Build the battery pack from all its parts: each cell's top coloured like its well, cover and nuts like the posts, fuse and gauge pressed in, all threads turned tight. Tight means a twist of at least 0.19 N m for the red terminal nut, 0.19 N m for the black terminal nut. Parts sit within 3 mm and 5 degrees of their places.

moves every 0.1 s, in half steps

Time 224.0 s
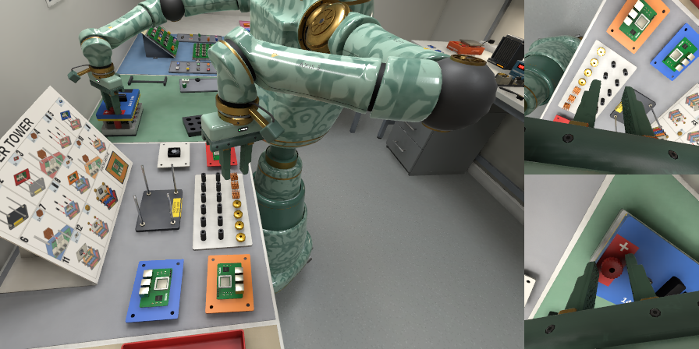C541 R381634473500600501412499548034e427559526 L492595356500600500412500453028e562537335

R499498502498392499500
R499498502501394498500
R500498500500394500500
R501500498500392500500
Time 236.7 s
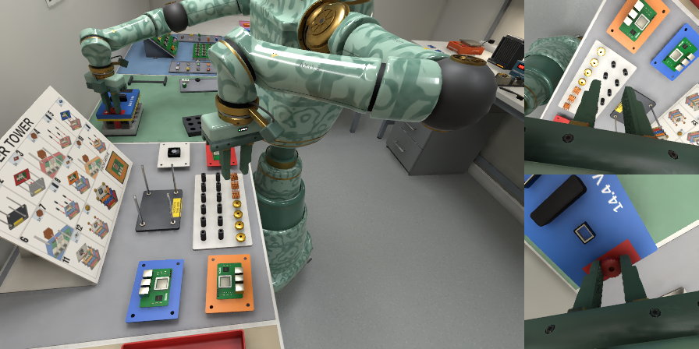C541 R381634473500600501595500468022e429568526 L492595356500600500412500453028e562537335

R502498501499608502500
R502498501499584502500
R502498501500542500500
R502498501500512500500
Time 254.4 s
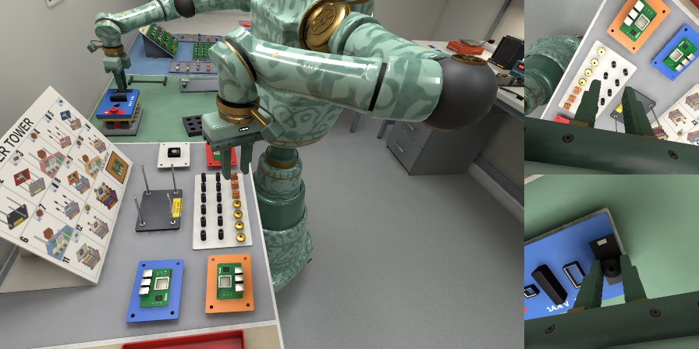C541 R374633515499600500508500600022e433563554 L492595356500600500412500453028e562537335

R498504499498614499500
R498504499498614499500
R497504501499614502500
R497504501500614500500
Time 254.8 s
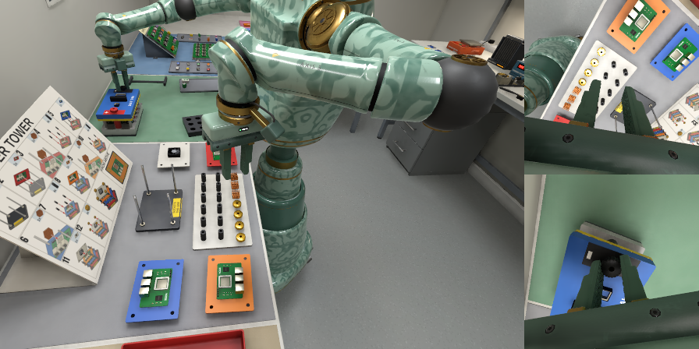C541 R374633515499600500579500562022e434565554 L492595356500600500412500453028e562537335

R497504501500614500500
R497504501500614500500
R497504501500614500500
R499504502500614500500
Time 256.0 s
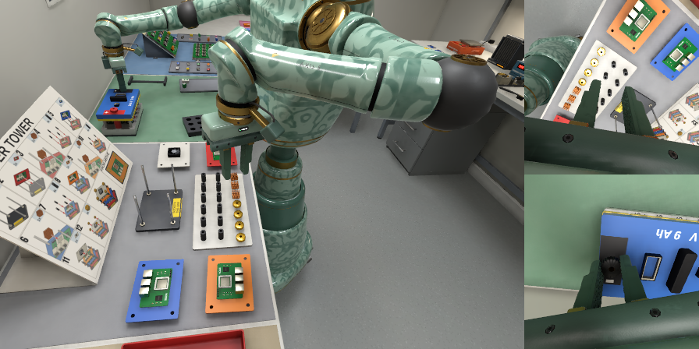C541 R374634515499600500547500412022e436572553 L492595356500600500412500453028e561537335

hold
hold
hold
R500498500500478500500
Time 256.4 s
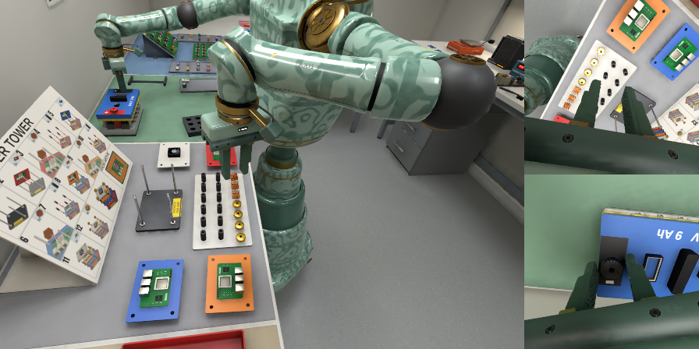C541 R374634515499600500548500412034e436572553 L492595356500600500412500453028e561537335

R500498500500436500500
R499498502500404500500
R501500503500394500500
R502498501500392500500
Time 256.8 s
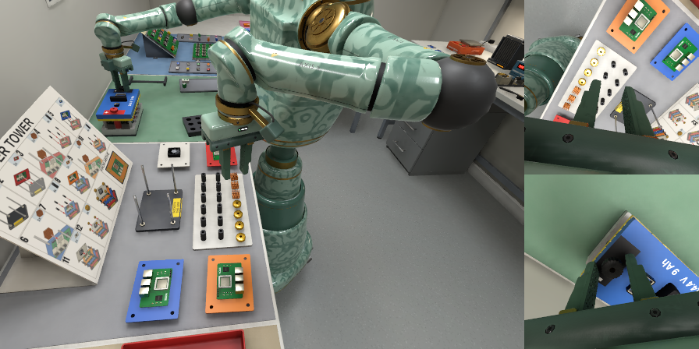C541 R374634515500600500593500462034e435569553 L492595356500600500412500453028e562537335

R500498500499392502500
R500498500499392502500
R502500501500392500500
R500500500500392500500
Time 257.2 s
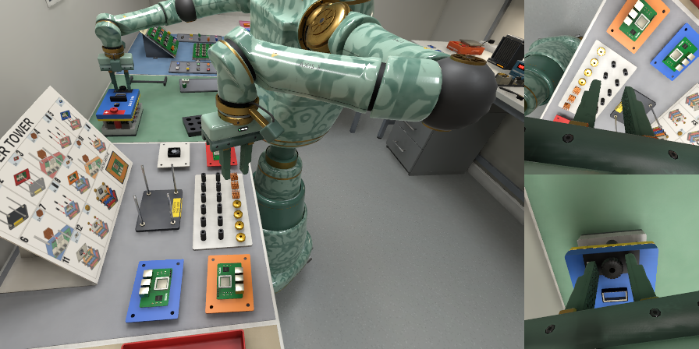C541 R374634515499600500592501539034e434566554 L492595356500600500412500453028e562537335

R500500500500394500500
R500498500502392501500
R502498501502392501500
R500498500500392500500
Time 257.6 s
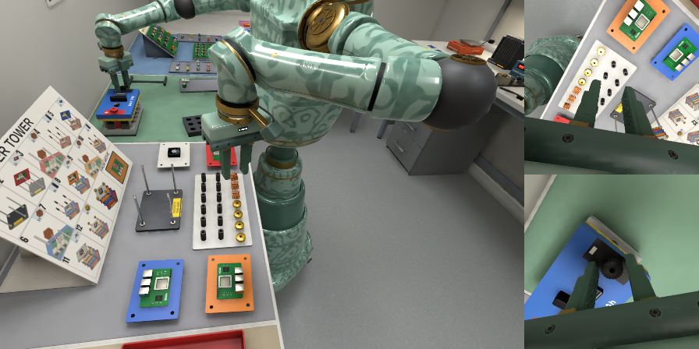C541 R374634515499600500537500593034e434564554 L492595356500600500412500453028e562537335

R500500500500392500500
R500500500500394500500
R502500501500392500500
R502498501500392500500
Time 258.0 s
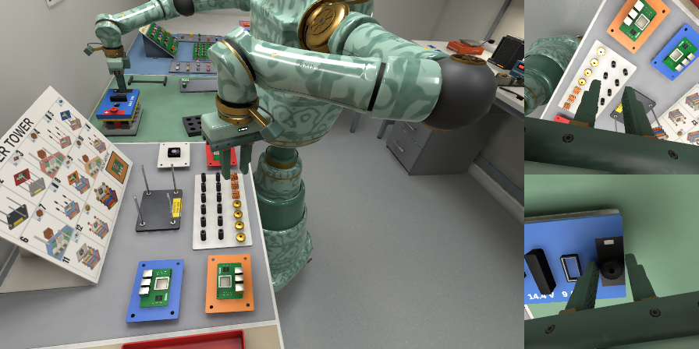C541 R374634515499600500461499592034e433561554 L492595356500600500412500453028e561537335

R500498500500392500500
R500500500500392500500
R500498500500392500500
R502498501500392500500
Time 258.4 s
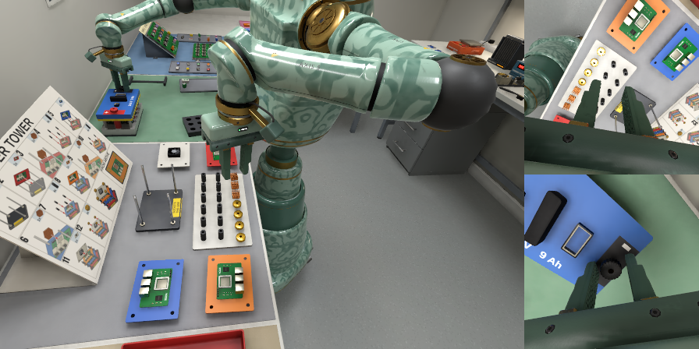C541 R374634515499600500407499537034e432559554 L492595356500600500412500453028e561537335

R502500501500392500500
R500500500500394500500
R500500500500392500500
R500498500500392500500
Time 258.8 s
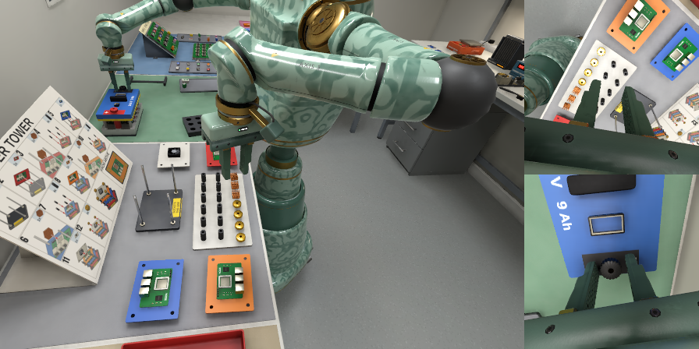C541 R374634515499600500408499461034e432557554 L492595356500600500412500453028e561537335

R500498500500392500500
R502500501501394498500
R502500501500392500500
R500498500500416500500
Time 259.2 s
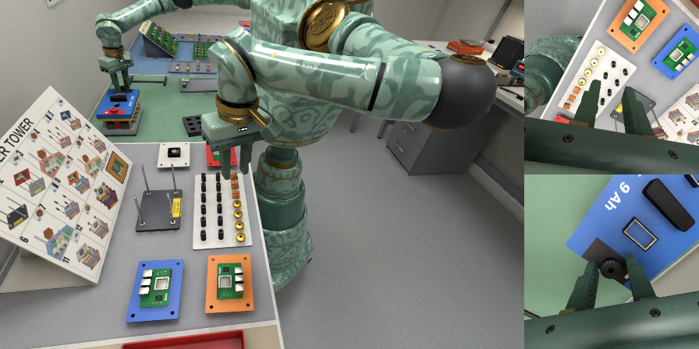C541 R374634515499600499461499408034e431555553 L492595356500600500412500453028e561537335

R499498502500458500500
R500498500500488500500
hold
hold
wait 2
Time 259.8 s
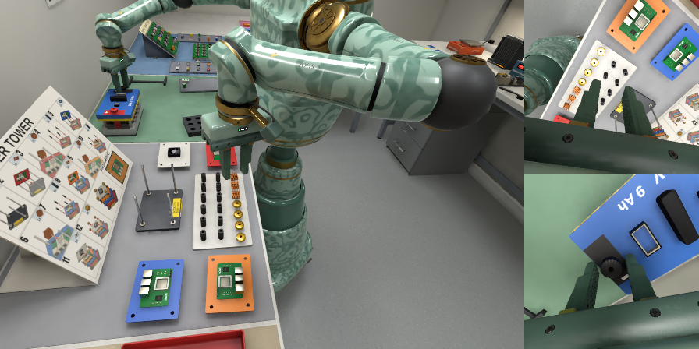C541 R374634515499600500471499404034e431555553 L492595356500600500412500453028e561537335

R502500501
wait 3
R502498501500500500494
hold
hold
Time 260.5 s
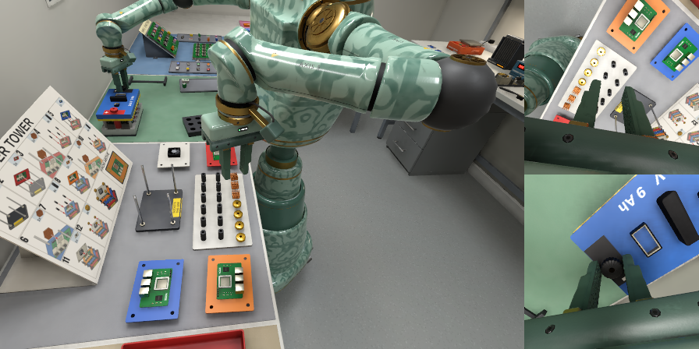C541 R374634515499600500471499404028e431555553 L492595356500600500412500453028e561537335

R500500500500500500494
hold
R500500500500500500494
hold
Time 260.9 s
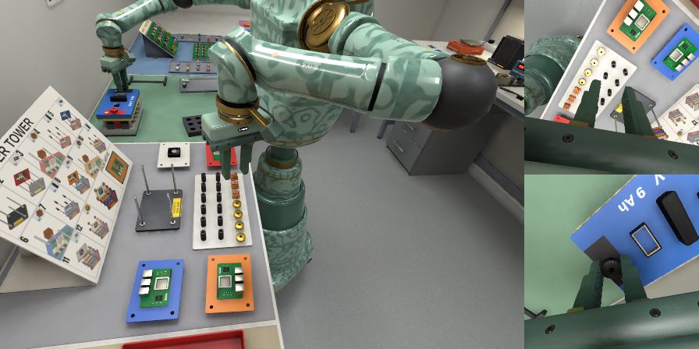C541 R374634515499600500471499404022e431555553 L492595356500600500412500453028e562537335

R499500502500500500494
R499500502500524500500
R499500502500566500500
R499500502500596500500
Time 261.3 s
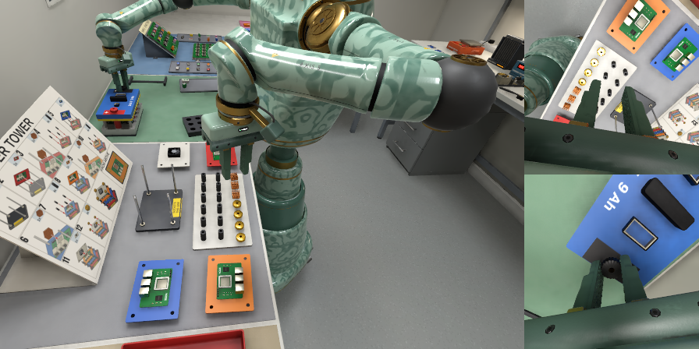C541 R374634515499600500443499418022e431555553 L492595356500600500412500453028e562537335

R500500500500606500500
R500500500500608500500e502516501
R500500500500608500500
R499500502500608500500
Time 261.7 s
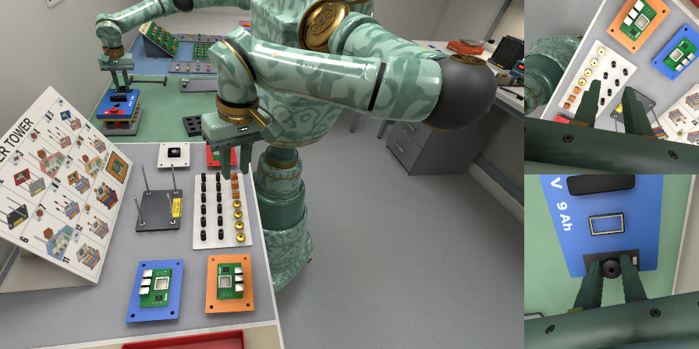C541 R374634515499600500402499482022e432558554 L492595356500600500412500453028e561537335

R499500502500608500500
R499500502500608500500
R500500500500608500500
R500500500500606500500
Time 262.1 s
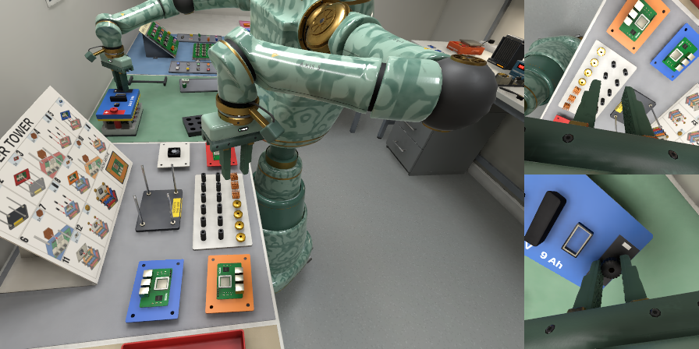C541 R374634515499600500417499556022e432559554 L492595356500600500412500453028e562537335

R500500500500606500500
R500500500500608500500
R500500500500608500500
R500498500499608502500
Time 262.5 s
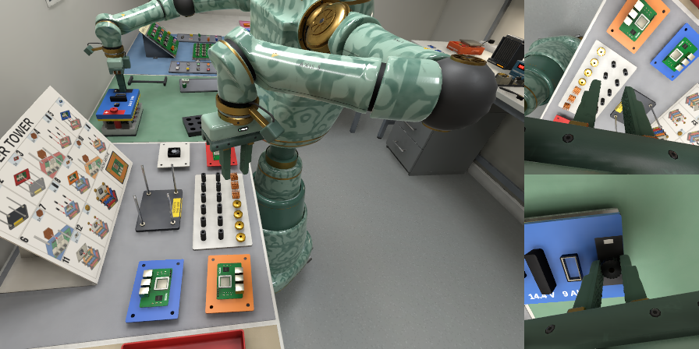C541 R374634515499600500481500598022e433562554 L492595356500600500412500453028e561537335

R499498502499608502500
R500498500498610499500
R500498500500608500500
R500498500500608500500
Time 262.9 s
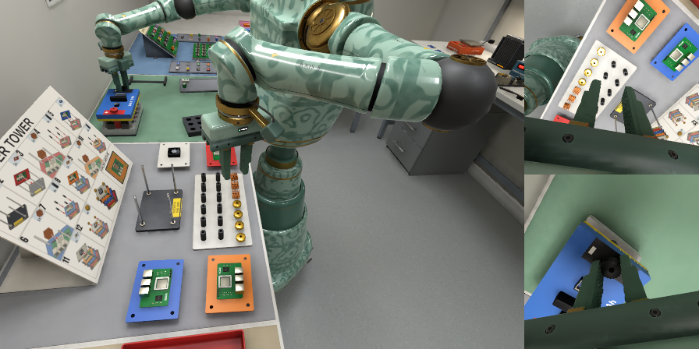C541 R374634515500600500556500583022e434564554 L492595356500600500412500453028e562537335

R500498500499608502500
R500498500500608500500
R500498500500608500500
R500498500499608502500
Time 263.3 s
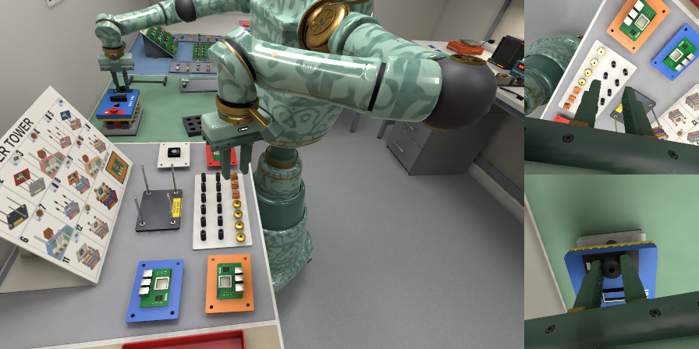C541 R374634515499600500598501518022e434566554 L492595356500600500412500453028e562537335

R500498500500608500500
R500498500500606500500
R500498500499606502500
R500498500500608500500e508522496
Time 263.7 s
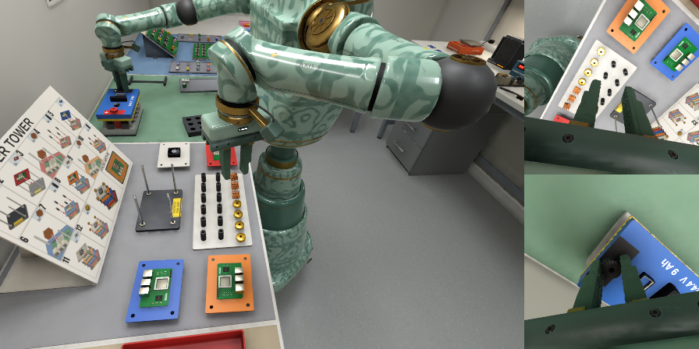C541 R374634515499600500583501444022e435569554 L492595356500600500412500453028e561537335

R500498500500608500500
R500498500499584502500
R500498500499542502500
hold
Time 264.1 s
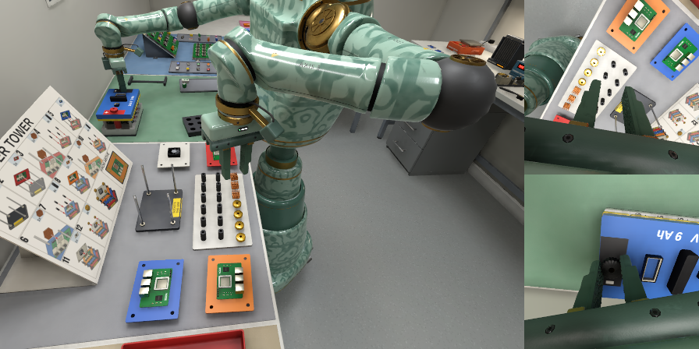C541 R374634515499600500547500412022e436573553 L492595356500600500412500453028e562537335

hold
R500498500500500500512
hold
R502500501500492500500
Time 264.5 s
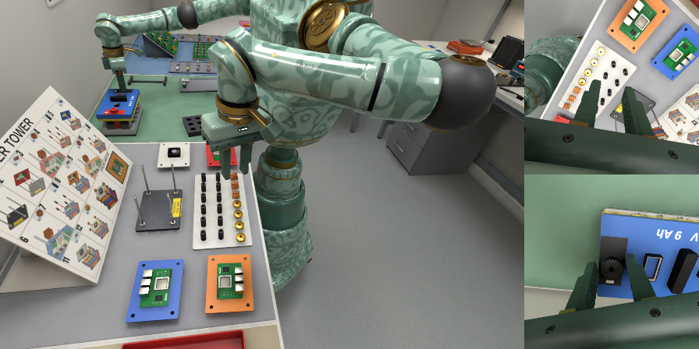C541 R374634515499600500547500412034e436572553 L492595356500600500412500453028e562537335

R502500501500456500500
R499500502500416500500
R500498500500396500500
R502500501500394500500
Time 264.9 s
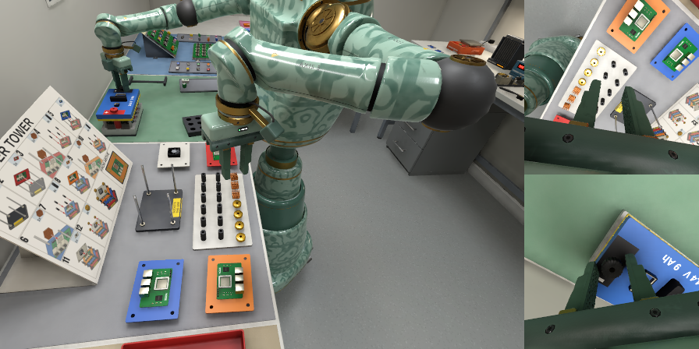C541 R374634515499600500589501454034e435570553 L492595356500600500412500453028e561537335

R502498501500392500500
R500498500500392500500
R500498500500392500500
R500500500500394500500
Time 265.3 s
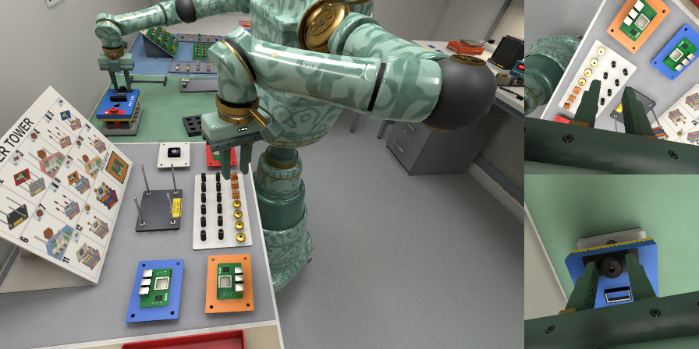C541 R374634515499600500595501530034e435567554 L492595356500600500412500453028e562537335

R502500501500394500500
R502498501500392500500
R500498500500392500500
R500500500500392500500
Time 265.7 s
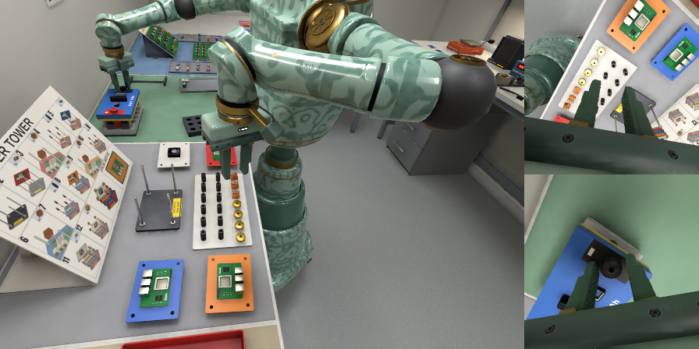C541 R374634515499600500546500589034e434564554 L492595356500600500412500453028e562537335

R500500500500392500500
R502498501500394500500
R500498500500394500500
R500500500500392500500
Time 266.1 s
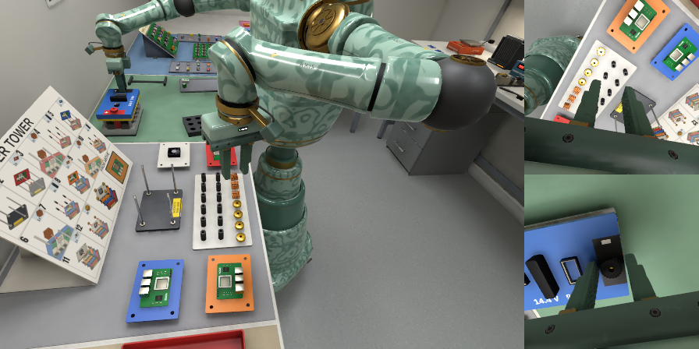C541 R374634515499600500471500596034e433562554 L492595356500600500412500453028e562537335

R500498500500392500500
R502498501500392500500
R501498503500392500500
R499500502500392500500
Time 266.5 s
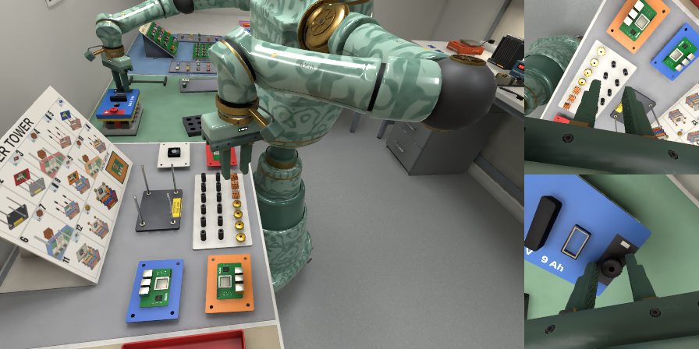C541 R374634515499600500411499546034e432559554 L492595356500600500412500453028e562537335

R500500500500392500500
R501498498500394500500
R500498500500392500500
R501500503500392500500
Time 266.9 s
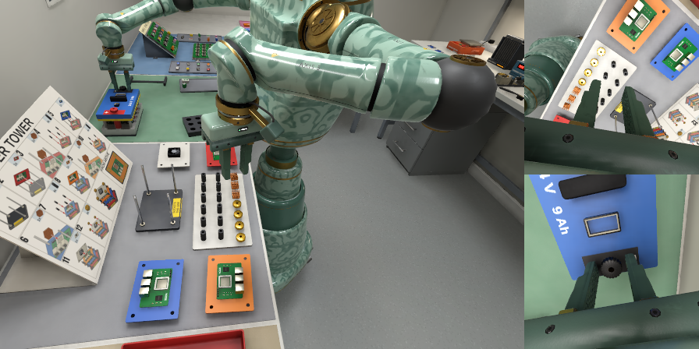C541 R374634515499600500404499470034e432557554 L492595356500600500412500453028e562537335

R502500501500392500500
R500500500500392500500
R500498500500392500500
R500498500500400500500
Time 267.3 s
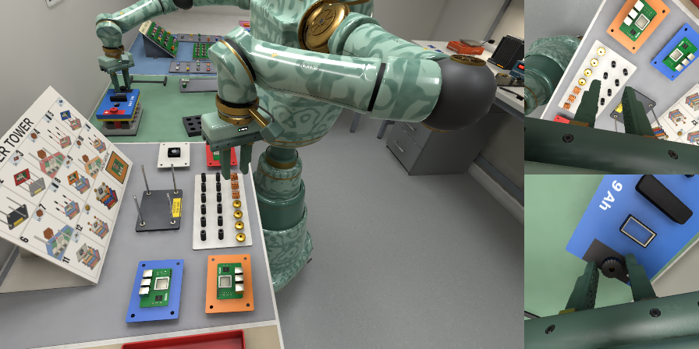C541 R374634515499600500453499412034e432556554 L492595356500600500412500453028e562537335

R500498500500436500500
hold
R502500501500496500500
hold
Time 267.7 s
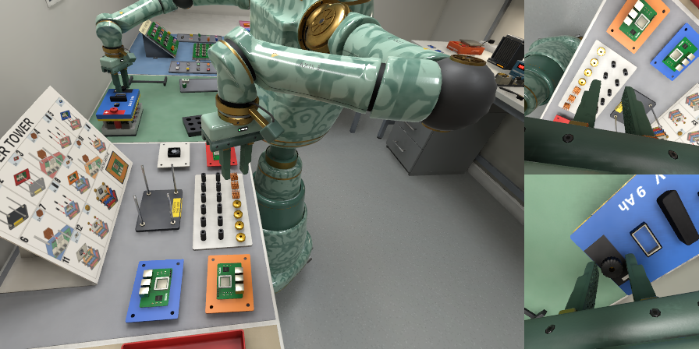C541 R374634515499600499471499404034e431555554 L492595356500600500412500453028e562537335

R502498501500500500494
R500498500
R500498500500500500494
R500500500
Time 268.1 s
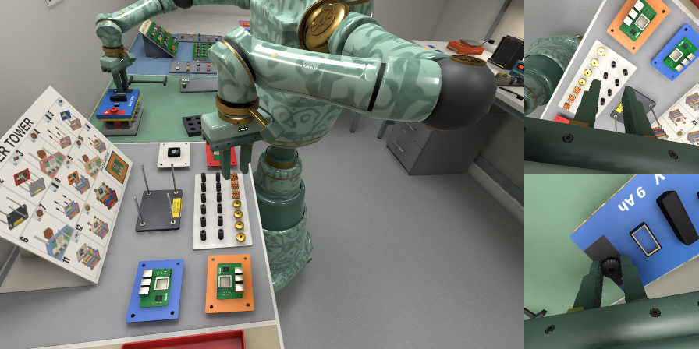C541 R374634515499600499471499404023e431555554 L492595356500600500412500453028e562537335

R502500501500500500494
hold
R502500501500508500494
R502500501500544500500
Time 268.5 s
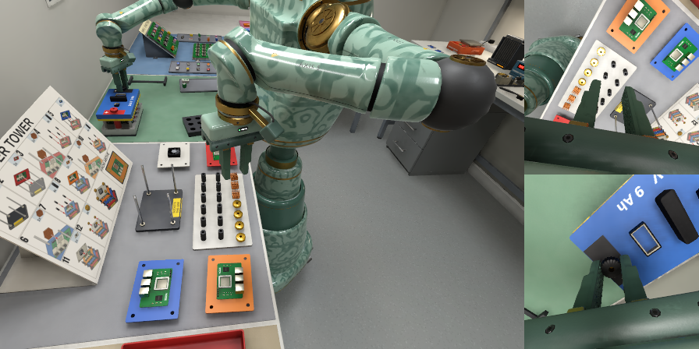C541 R374634515499600499466499406022e431555554 L492595356500600500412500453028e562537335

R502500501500584500500
R500500500500604500500
R500500500500608500500
R500500500500606500500
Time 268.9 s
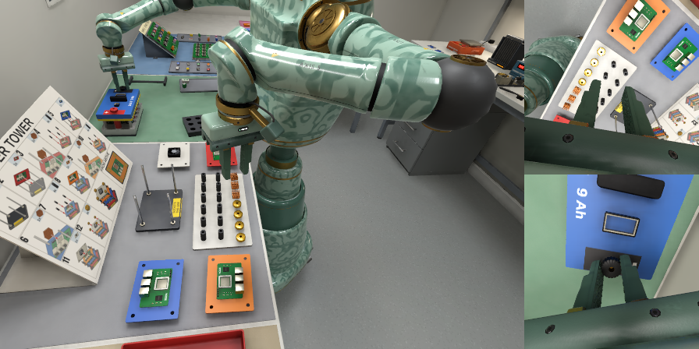C541 R374634515499600500411499454022e432556554 L492595356500600500412500453028e561537335

R500500500500608500500
R500500500500608500500
R500500500498608499500
R500500500498608499500
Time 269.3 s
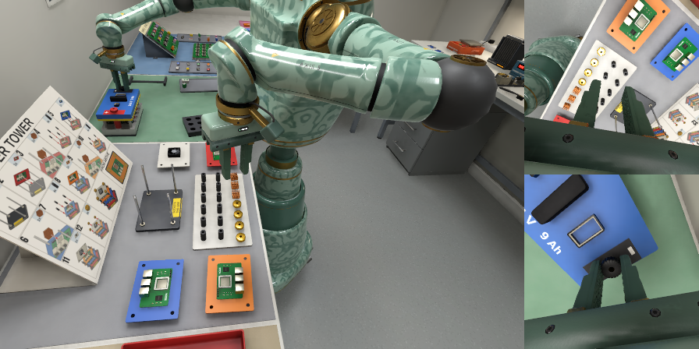C541 R374634515499600500405499530022e432558554 L492595356500600500412500453028e561537335

R500500500498608499500
R500500500500608500500
R500500500500608500500
R500500500498608499500e504520499
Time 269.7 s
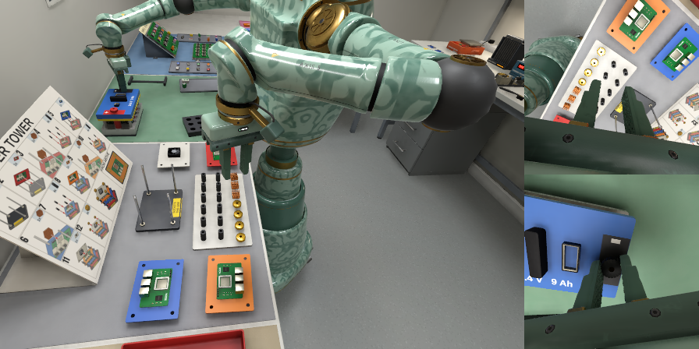C541 R374634515499600500454499589022e433560554 L492595356500600500412500453028e562537335

R500500500498608499500
R500500500500606500500
R500498500500608500500
R500498500500608500500
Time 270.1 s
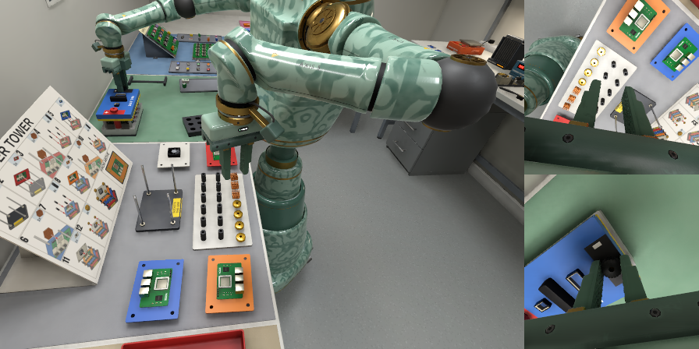C541 R374634515499600500530500595022e434563554 L492595356500600500412500453028e562537335

R499498502500608500500
R499498502500608500500
R499498502500606500500
R499498502500608500500
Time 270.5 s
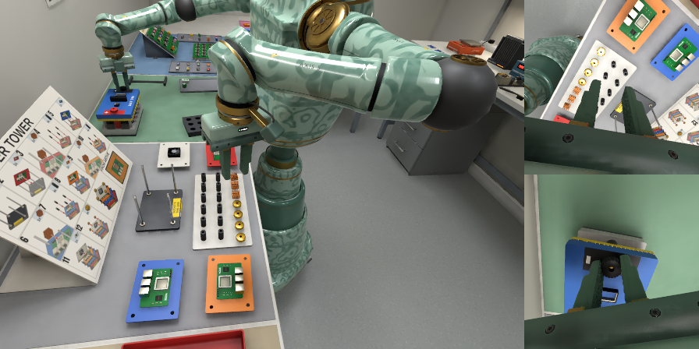C541 R374634515499600500588500547022e434566554 L492595356500600500412500453028e562537335

R499498502500608500500
R499498502500608500500
R499498502500608500500
R499498502500608500500
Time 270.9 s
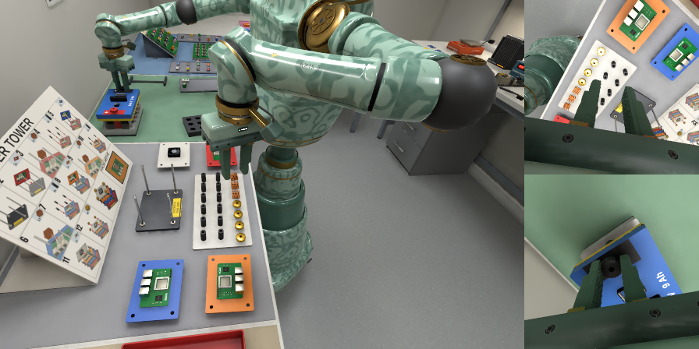C541 R374634515500600500595500470022e435568554 L492595356500600500412500453028e562537335

R499498502500608500500
R501498503500608500500
R501498503500600500500
R502498501500564500500
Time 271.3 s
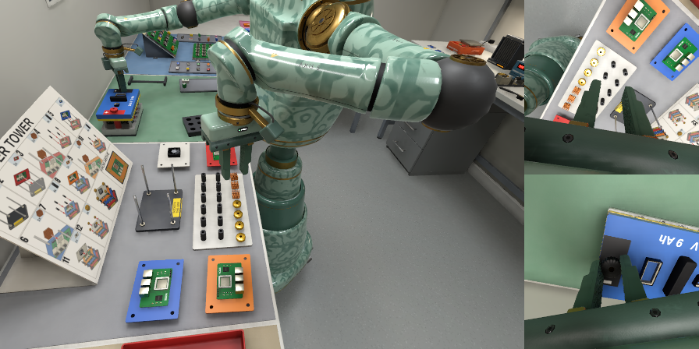C541 R374634515499600500551500414022e436571553 L492595356500600500412500453028e562537335

R502498501500524500500
hold
hold
R502498501500500500512
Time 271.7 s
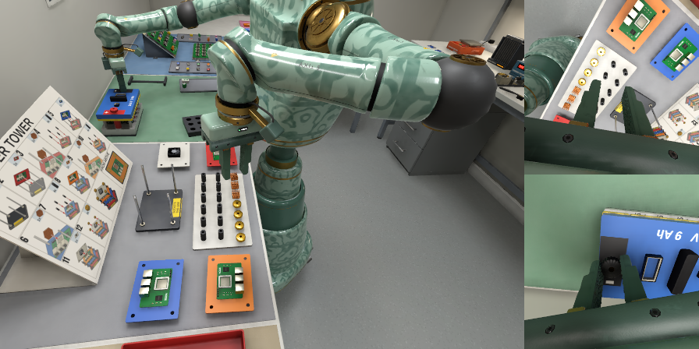C541 R374634515499600500547500412025e436572553 L492595356500600500412500453028e561537335

hold
hold
R500500500
R500500500500476500500
R500498500500434500500
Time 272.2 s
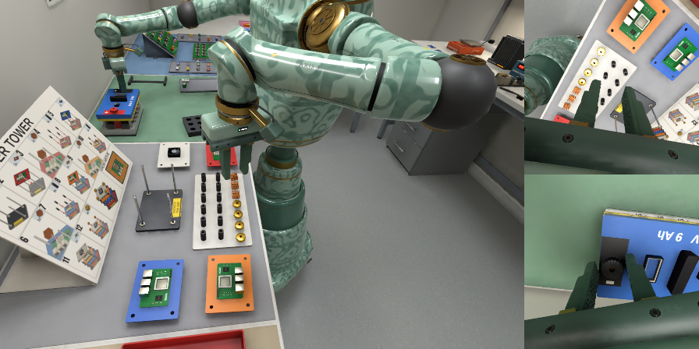C541 R374634515500600500552500415034e436571553 L492595356500600500412500453028e561537335

R500498500500404500500
R500500500500394500500
R502500501500392500500
R500498500499392502500
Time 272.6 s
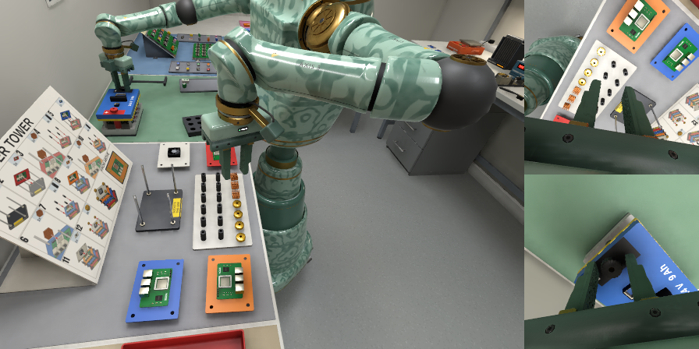C541 R374634515500600500596500472034e435568554 L492595356500600500412500453028e561537335

R500498500499394502500
R502498501500392500500
R500498500500392500500
R500500500500392500500
